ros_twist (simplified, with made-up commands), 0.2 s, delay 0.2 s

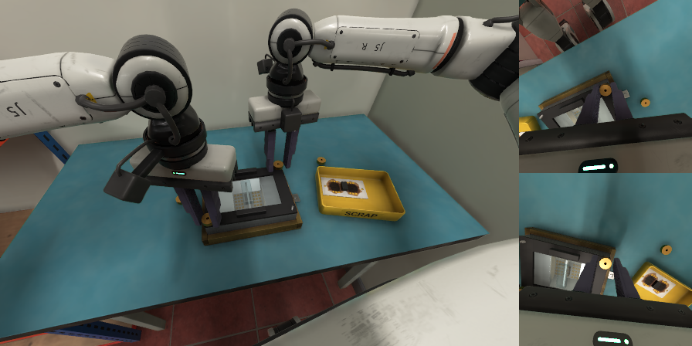R 449 -194 72, 0 0 -100, -8 -100 0, 33. L 361 -5 72, 0 0 -100, 46 89 0, 23. Base. Camera 144 -29 406, 64 -24 -73, -36 -93 0

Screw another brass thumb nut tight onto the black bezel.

right_twist: {linear: {x: 0.000, y: 0.000, z: 0.000}, angular: {x: 0.00, y: 0.00, z: 0.68}}
right_gripper: {position: 0.014}
left_twist: {linear: {x: 0.001, y: -0.001, z: -0.002}, angular: {x: 0.00, y: 0.00, z: -0.70}}
left_gripper: {position: 0.038}
cmd_vel: {linear: {x: 0.000, y: 0.000}, angular: {z: 0.00}}
